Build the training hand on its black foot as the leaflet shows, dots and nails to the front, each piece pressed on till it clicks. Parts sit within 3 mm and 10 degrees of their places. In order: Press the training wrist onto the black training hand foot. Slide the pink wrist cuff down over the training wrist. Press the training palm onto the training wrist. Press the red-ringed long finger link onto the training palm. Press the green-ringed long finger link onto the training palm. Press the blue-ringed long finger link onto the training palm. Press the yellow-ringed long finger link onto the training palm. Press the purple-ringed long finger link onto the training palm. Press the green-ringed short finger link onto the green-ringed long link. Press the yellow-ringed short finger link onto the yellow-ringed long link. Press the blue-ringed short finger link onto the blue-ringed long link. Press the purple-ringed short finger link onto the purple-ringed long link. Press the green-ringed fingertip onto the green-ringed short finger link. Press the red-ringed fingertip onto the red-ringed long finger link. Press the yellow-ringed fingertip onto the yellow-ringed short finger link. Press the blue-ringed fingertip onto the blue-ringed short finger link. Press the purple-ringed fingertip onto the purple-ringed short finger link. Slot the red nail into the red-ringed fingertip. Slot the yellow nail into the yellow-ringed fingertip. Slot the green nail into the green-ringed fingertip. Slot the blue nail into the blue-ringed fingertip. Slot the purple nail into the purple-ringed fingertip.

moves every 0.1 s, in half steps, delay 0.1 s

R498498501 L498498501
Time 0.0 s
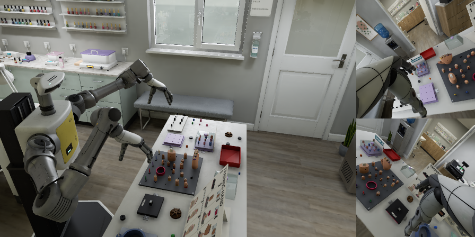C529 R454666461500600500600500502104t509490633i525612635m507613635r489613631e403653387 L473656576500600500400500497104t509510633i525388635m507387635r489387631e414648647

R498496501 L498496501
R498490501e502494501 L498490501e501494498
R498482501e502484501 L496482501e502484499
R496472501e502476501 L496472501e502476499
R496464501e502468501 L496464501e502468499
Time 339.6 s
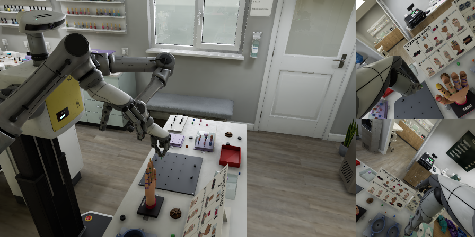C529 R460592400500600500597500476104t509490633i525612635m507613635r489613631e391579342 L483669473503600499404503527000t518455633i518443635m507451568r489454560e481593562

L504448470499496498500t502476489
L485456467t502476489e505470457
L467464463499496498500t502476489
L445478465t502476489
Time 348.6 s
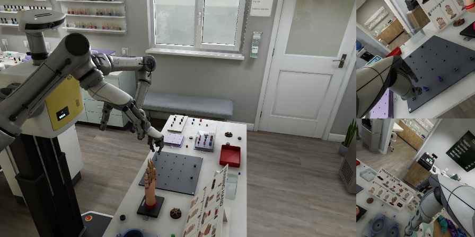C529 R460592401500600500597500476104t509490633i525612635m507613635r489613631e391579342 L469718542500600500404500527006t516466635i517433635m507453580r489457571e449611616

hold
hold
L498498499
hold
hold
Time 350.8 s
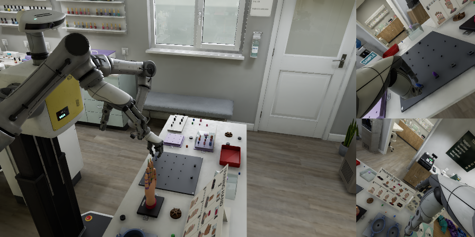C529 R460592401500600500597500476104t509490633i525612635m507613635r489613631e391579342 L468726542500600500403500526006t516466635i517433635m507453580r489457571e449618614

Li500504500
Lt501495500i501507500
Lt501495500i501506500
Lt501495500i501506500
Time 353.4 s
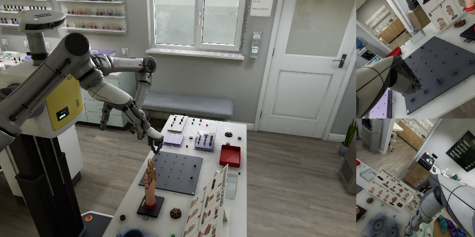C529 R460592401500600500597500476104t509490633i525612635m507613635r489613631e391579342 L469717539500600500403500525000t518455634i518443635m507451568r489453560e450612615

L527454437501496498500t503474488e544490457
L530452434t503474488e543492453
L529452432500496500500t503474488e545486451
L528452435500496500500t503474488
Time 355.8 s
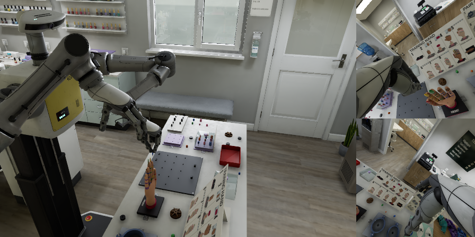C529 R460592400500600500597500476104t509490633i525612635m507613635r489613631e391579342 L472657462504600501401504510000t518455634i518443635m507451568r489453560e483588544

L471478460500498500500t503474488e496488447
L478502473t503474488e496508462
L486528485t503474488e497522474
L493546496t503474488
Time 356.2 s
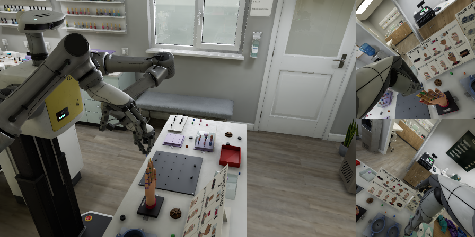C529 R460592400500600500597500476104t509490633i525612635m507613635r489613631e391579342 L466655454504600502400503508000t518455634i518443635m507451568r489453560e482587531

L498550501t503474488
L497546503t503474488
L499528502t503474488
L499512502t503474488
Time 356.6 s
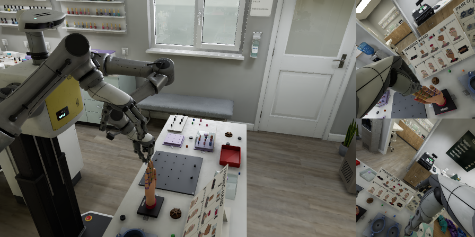C529 R460592400500600500597500476104t509490633i525612635m507613635r489613631e391578342 L467664454504600502400503508000t518455634i518443635m507451568r489453560e482594530

Lt503474488
Lt503474488
Lt503474488
Lt503474488
L499498502500498500500t503474488
Lt503474488
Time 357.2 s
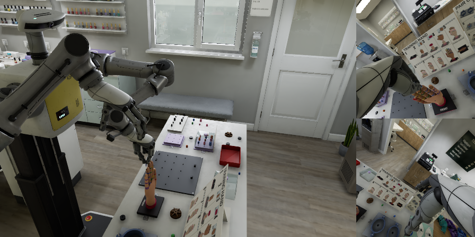C529 R460592400500600500597500476104t509490633i525612635m507613635r489613631e391578342 L467665454504600502400503508000t518455634i518443635m507451568r489453560e482594530

Lt503474488
Lt503474488
Lt503474488
Lt503474488
Lt503474488
Lt503474488
Lt503474488
Lt503474488
L497498505t503474488
Lt503474488
Lt503474488
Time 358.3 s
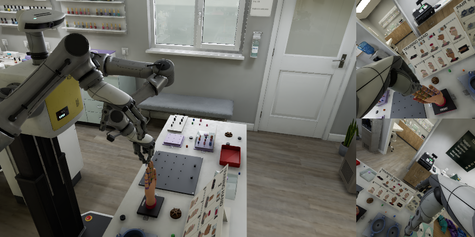C529 R460592400500600500597500476104t509490633i525612635m507613635r489613631e391578342 L466665454504600502400503508000t518455634i518443635m507451568r489453560e481594530

Lt503474488
Lt503474488
Lt503474488
L499500502499500498500t503474488
Lt503474488
L499504504499498496500t503474488
L499510504501496496500t503474488
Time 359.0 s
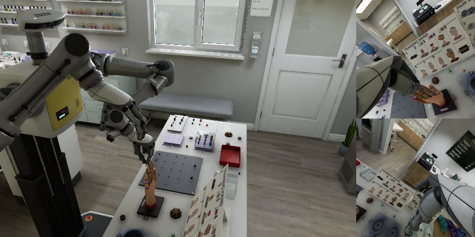C529 R460592400500600500597500476104t509490633i525612635m507613635r489613631e391578342 L467665454505600501400504508000t518455634i518443635m507451568r489453560e481595530

L499516504t503474488
L499516502t503474488
L499514502t503474488
L499508502t503474488
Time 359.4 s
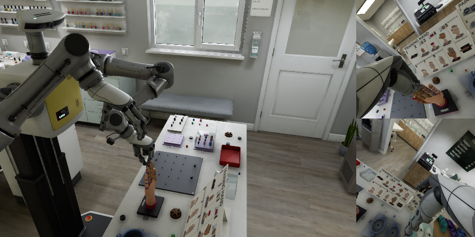C529 R460592400500600500597500476104t509490633i525612635m507613635r489613631e391578342 L467668454506600502400506506000t518455634i518443635m507451568r489453560e481597529

Lt503474488
Lt503474488
Lt503474488
Lt503474488
Lt503474488
L499500502t503474488
L499504502t503474488
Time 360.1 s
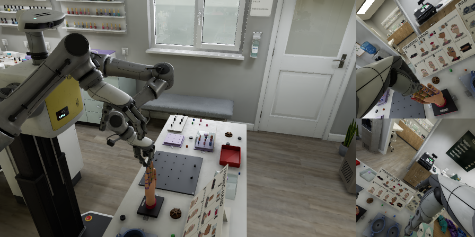C529 R460592400500600500597500476104t509490633i525612635m507613635r489613631e391578342 L467669454506600502400506506000t518455634i518443635m507451568r489453560e481598529

L497506503t503474488
L497510503t503474488e498502494
L499512504t503474488
L499514504t503475488
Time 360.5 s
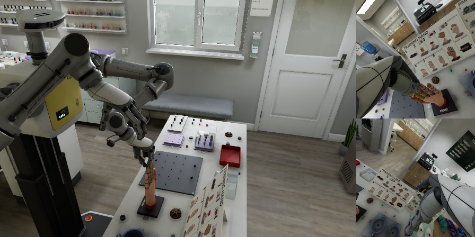C529 R460592400500600500597500476104t509490633i525612635m507613635r489613631e391579342 L467670454507600502400506506000t518455634i518443635m507451568r489453560e481598528

L499514504500500500500t503475488
Lt503475488
Lt503475488
Lt503475489
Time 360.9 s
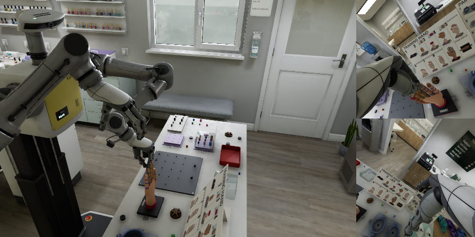C529 R460592400500600500597500476104t509490633i525612635m507613635r489613631e391579342 L467670454507600502400507506000t518455633i518443635m507451568r489453560e481598528

Lt503475489
L499508502t503475489
L499504502t503475489
L499500504t503475488
L499496504t503474488
Lt503474488
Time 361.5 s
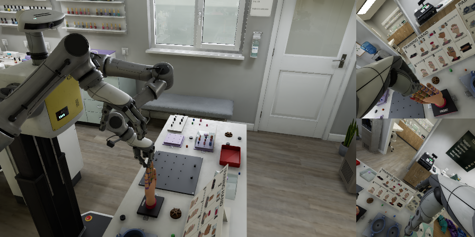C529 R460592400500600500597500476104t509490633i525612635m507613635r489613631e391579342 L467670454507600502400506506000t518455634i518443635m507451568r489453560e481598529

L497496503t503474488
Lt503474488
Lt503474488
Lt503474488
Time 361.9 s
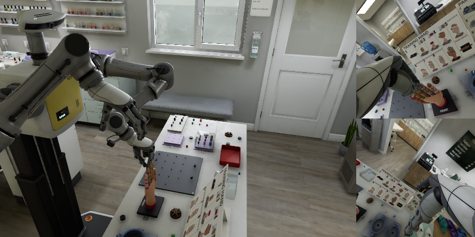C529 R460592400500600500597500476104t509490633i525612635m507613635r489613631e391579342 L467670454507600502400506506000t518455634i518443635m507451568r489453560e481598528

L499498502t501487495i502514494
Lt500500499i500501500
L499500502t500501500i500499500
hold
Lt500499500i500499500
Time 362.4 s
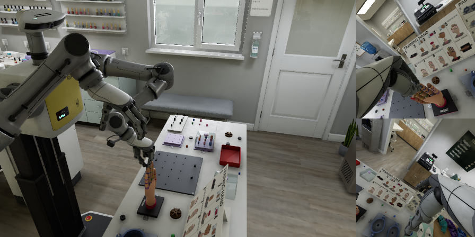C529 R460592400500600500597500476104t509490633i525612635m507613635r489613631e391578342 L467670454507600502400506506000t517458634i518441636m507451568r489453560e481598528

Lt500500499
L499498502t499504500i499495500m500500501
Lt499509500i499491499m500500502r500502505
L497494503m500501507r500503507
L497490503t499504501i499496500m500501505r500503507
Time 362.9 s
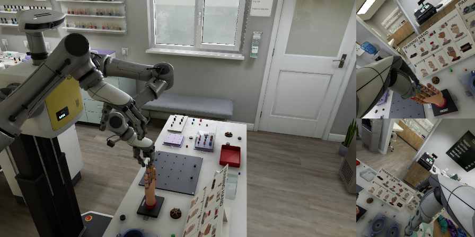C529 R460592400500600500597500476104t509490633i525612635m507613635r489613631e391579342 L467670454507600502400506506005t516465634i517434635m507452570r489456565e481598528

L499474502m500501508r500501506
L499452502e503460503
L499434502m500500505r500500503e501422498
L497424503e497410495
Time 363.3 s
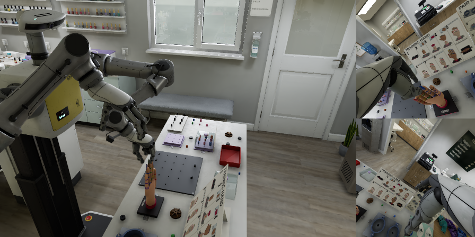C529 R460592400500600500597500476104t509490633i525612635m507613635r489613631e391579342 L467663454507600502400506506006t516465635i517433635m507453578r489457570e481594529

L499424504m500500502e498428507
L502432508e497448513
L509456518501502502500
L518480530501504502500
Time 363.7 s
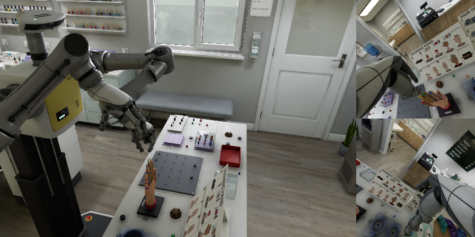C529 R460592400500600500597500476104t509490633i525612635m507613635r489613631e391579342 L468648455506600502400506506006t516465635i517433635m507453580r489457571e481577531

L528514544501506502500
L540548558500506500500
L545570567500508500500
L546580573499508502500
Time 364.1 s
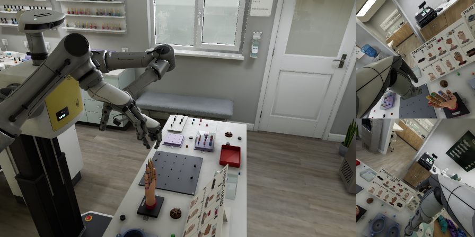C529 R460592400500600500597500476104t509490633i525612635m507613635r489613631e391579342 L475656466506600502401505511006t516465635i517433635m507453580r489457571e483582546

L546580573499508502500
L544580573499510502500
L534578572500510500500
L522578575500508500500
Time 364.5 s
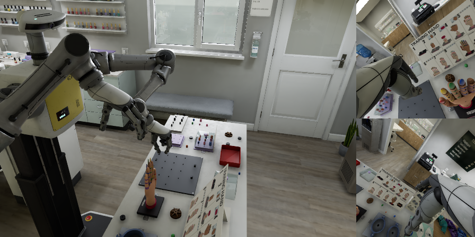C529 R460592400500600500597500476104t509490633i525612635m507613635r489613631e391579342 L484673480504600502402504518006t516465635i517433635m507453580r489457571e481593564

L506576577498508501500
L492574579499508502500
L474574579499508502500e470542574
L462572581499508502500e467538571
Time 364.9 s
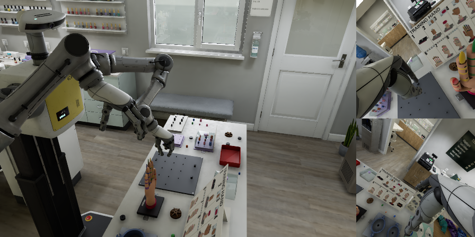C529 R460592400500600500597500476104t509490633i525612635m507613635r489613631e391579342 L484688496503600501403502523006t516465635i517433635m507453580r489457571e475602580

L453570581498508501500e463538572
L451568581498508501500e458538569
L451570581499510502500e456532568
L451570581499510502500
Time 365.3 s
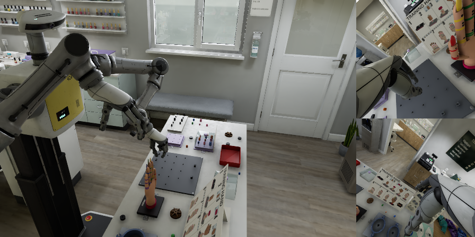C529 R460592400500600500597500476104t509490633i525612635m507613635r489613631e391579342 L475701510502600500404502529006t516465635i517433635m507453580r489457571e469609591

L453568579501508502500
L454564574501506502500
L464550559499506502500e467512538
L479530537e481504522
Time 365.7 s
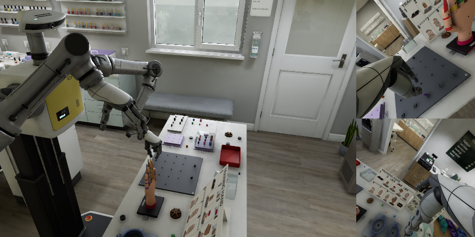C529 R460592401500600500597500476104t509490633i525612635m507613635r489613631e391579342 L465716527501600500406501535006t516465635i517433635m507453580r489457571e458616606

L492510515
L497502503
hold
hold
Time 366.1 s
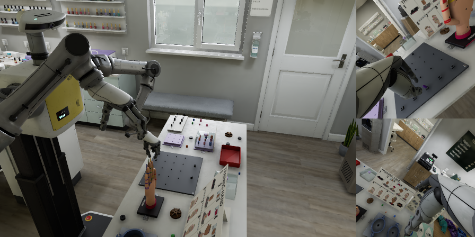C529 R460592401500600500597500476104t509490633i525612635m507613635r489613631e391579342 L464718529500600500406500535006t516465635i517433635m507453580r489457571e456616607

hold
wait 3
L498500499
hold
hold
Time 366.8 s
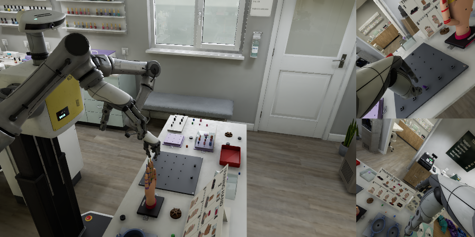C529 R460592401500600500597500476104t509490633i525612635m507613635r489613631e391579342 L464718528500600500406500535006t516465635i517433635m507453580r489457571e457616607

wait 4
L500500500
L499506498
L498518494500502500500
L498530494
L499534496
